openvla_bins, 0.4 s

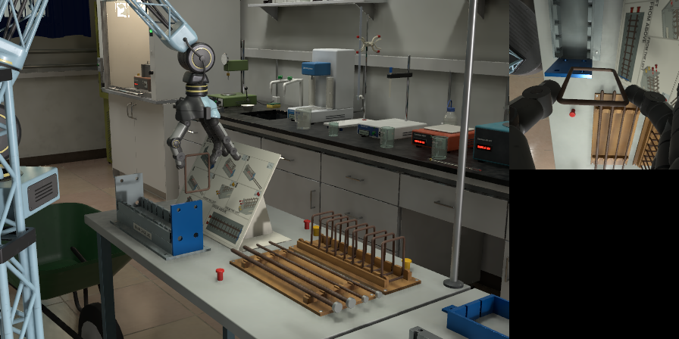R -157 -30 1742, -1 97 26, 83 -13 54, 76, tips 0 -52 176, 30 107 171, 0 47 178, -30 108 170. Base. Camera 621, 0 -97 -23

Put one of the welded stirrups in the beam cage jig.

96 182 126 130 128 128 102 128 128 128 128 128 128 128 128 128 128 128 128 128 128 128
